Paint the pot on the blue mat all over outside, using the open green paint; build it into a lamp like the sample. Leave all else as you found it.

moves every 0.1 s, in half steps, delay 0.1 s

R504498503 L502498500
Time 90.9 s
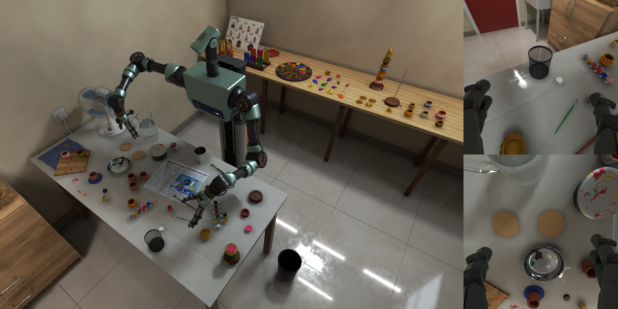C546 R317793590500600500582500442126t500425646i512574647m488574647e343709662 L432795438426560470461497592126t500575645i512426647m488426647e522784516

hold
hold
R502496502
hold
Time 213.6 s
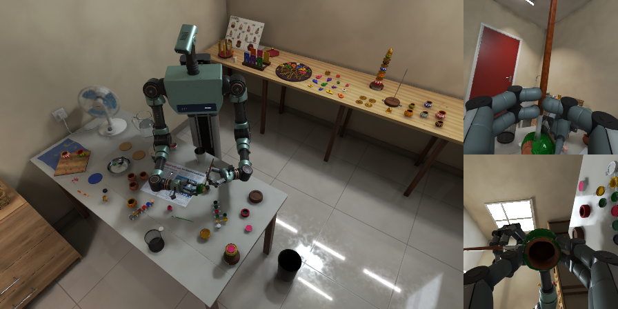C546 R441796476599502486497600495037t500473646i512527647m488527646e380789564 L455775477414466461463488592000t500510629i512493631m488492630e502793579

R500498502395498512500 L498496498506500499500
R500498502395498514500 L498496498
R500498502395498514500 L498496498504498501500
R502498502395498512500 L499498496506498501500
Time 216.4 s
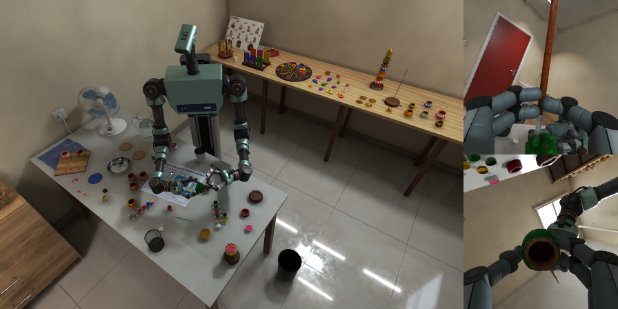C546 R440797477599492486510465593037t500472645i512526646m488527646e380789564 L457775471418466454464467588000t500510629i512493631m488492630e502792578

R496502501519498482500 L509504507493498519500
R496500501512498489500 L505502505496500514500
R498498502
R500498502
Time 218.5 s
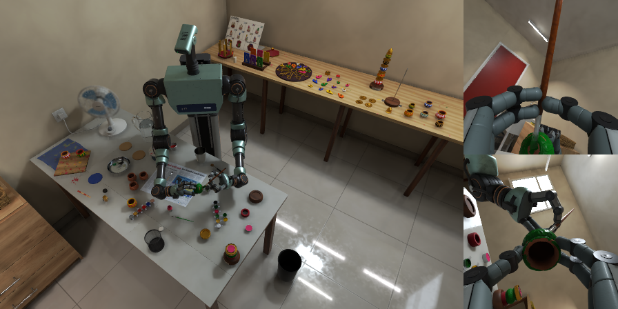C546 R438798476594469486467408478037t500472645i512526646m488527646e380787559 L459780474433442454472462588001t500510629i512493631m488491630e496792578

R504498503599468487500 L497496504
R504496501599466487500
R502496500601466487500
R502496502601468487500 L498498502
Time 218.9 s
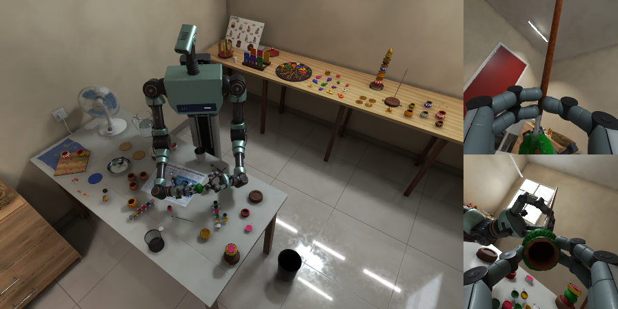C546 R438798476594469487472451417037t500472645i512526646m488527646e380787558 L459779474433442454472462588001t500510629i512493631m488491630e496793578

R504498503601468487500
R504496503599468487500 L498498502
R502496502599468487500
R502498502599468487500
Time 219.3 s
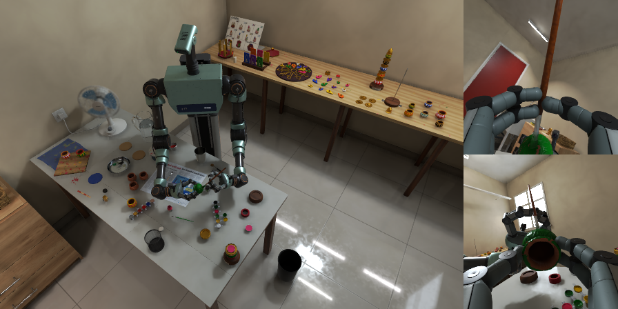C546 R438798476594469487494523403037t500472645i512526646m488527646e380787559 L459779474433442454472462588001t500510629i512493631m488491630e496793578

R502498502601466487500
R504496503599468487500
R504496503599468487500 L498500502
R504496503599468487500
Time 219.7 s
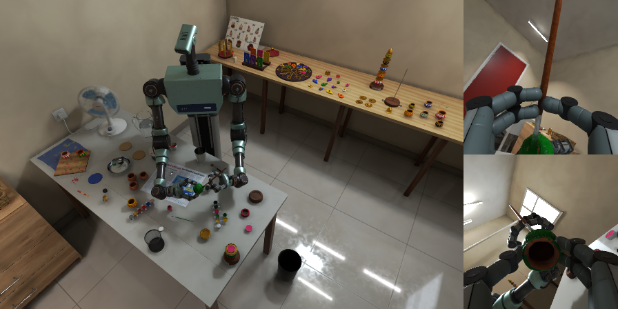C546 R438798476594469487518581444037t500472645i512526646m488527646e380787559 L459779474433442454472462588001t500510629i512493631m488491630e496793578

R502496500601466487500
R502496500601466487500
R502496502599468487500 L499500504
R504496503596468489500
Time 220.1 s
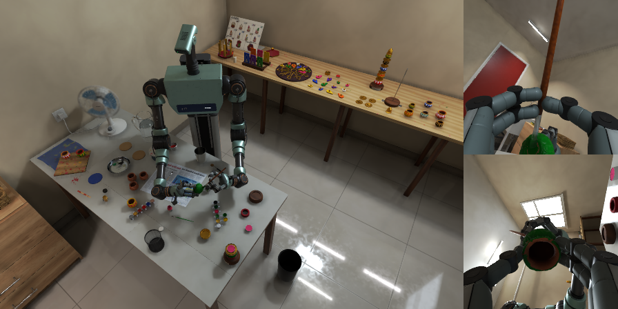C546 R438798476594469487533593518037t500473645i512526646m488527646e380787558 L459780474433442454472462588001t500510629i512493631m488491630e496792578

R504496503598468489500 L499500504
R504496503599468487500
R502498502601468487500 L497500504
R502498500601468487500 L497500504
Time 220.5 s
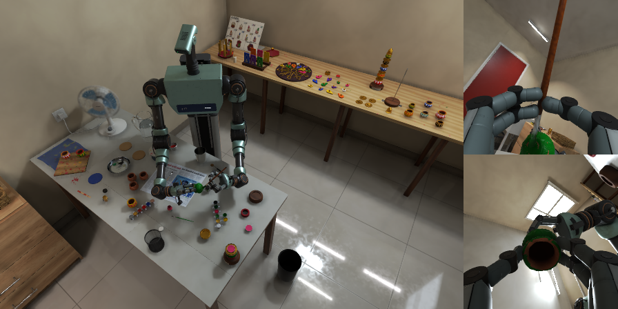C546 R438798477594469487529553580037t500473645i512526646m488527646e380787559 L459780474433442454472462588000t500510629i512494631m488491630e496793578

R502496500592470488500 L499498504
R504496503560480492500 L507492505
R504496503523492497500 L514486504
L512488504
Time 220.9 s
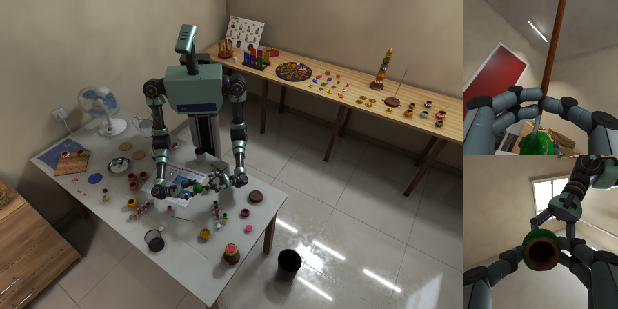C546 R438798476594469486512495599037t500472645i512526646m488527646e380787559 L460779474433442454472462588000t500510629i512494631m488491630e497793579

R500498502
R500498502500500500500
hold
L504494503
L522482501499500496500
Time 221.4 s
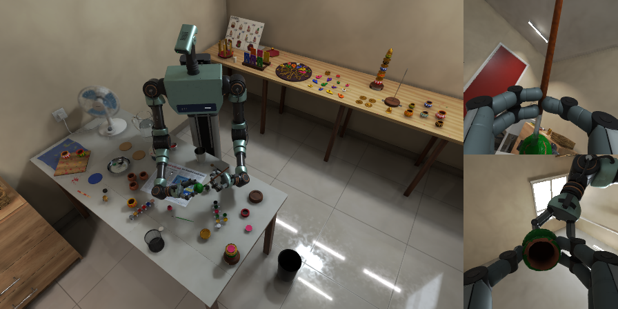C546 R439798476594469487512493599037t500472645i512526646m488527646e380787559 L461778475433442454472461588000t500510629i512494631m488491630e498793579

L538474499500500488500
L528494490501500478500
R500498502494502501500 L506522483502500470500
R498498502463512505500 L493536479501500466500
